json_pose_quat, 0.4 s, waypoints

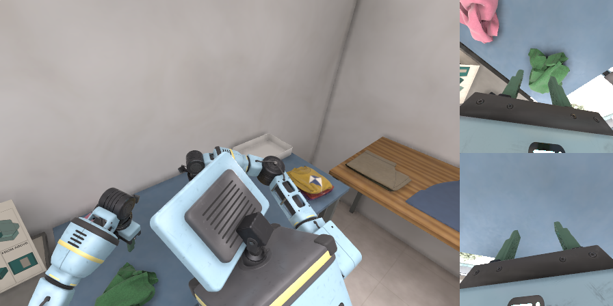R 558 -57 151, 0 -1 -100, 49 -87 1, 70. L 490 269 211, 16 9 -98, -88 -44 -19, 51. Base. Camera -85 290 911, 64 -51 -57, -61 -79 2
{"right": {"position": [0.558, -0.057, 0.151], "rotation": [0.005, 0.968, 0.252, -0.003], "gripper": 0.070}, "left": {"position": [0.490, 0.269, 0.211], "rotation": [0.082, -0.848, 0.522, -0.044], "gripper": 0.051}, "base": [0.000, 0.000, 0.000]}

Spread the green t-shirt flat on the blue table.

{"left": {"position": [0.484, 0.264, 0.194], "rotation": [0.050, -0.945, 0.321, -0.045], "gripper": 0.048}}
